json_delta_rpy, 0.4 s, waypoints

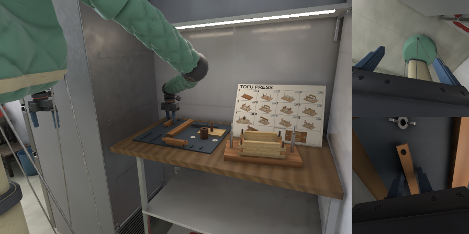R 892 -216 833, 0 0 -100, -23 -97 0, 30. L 366 230 965, 0 0 -100, 0 -100 0, 110. Base. Camera -425 -631 1265, 92 27 -28, 26 -96 -5

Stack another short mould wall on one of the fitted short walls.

{"right": {"position": {"x": 0.1, "y": 0.3, "z": -0.8}, "rotation": {"roll": -0.1, "pitch": 0.1, "yaw": 0.5}, "grip": 0.00}, "left": {"position": {"x": 0.2, "y": 0.2, "z": -0.2}, "rotation": {"roll": 0.1, "pitch": 0.0, "yaw": 0.0}}}
